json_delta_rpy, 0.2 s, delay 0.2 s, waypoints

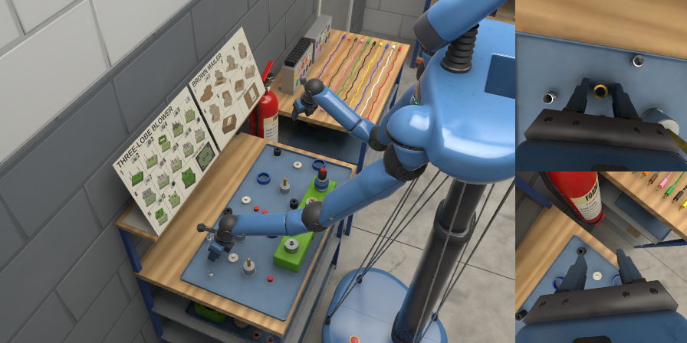R 569 -350 227, 31 -28 -91, -67 -75 0, 55. L 653 311 21, 34 -1 -94, -4 -100 0, 44. Base. Camera 41 1214 1557, 30 -63 -71, -91 -41 -2

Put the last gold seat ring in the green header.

{"right": {"position": {"x": 0.4, "y": 0.1, "z": 0.0}, "rotation": {"roll": 0.3, "pitch": -0.6, "yaw": -0.6}}, "left": {"position": {"x": -0.5, "y": 0.2, "z": 0.5}, "rotation": {"roll": -0.2, "pitch": -0.1, "yaw": -0.7}, "grip": 0.20}, "base": {"forward": 0.3, "left": -0.4, "turn_left": 0.0}}
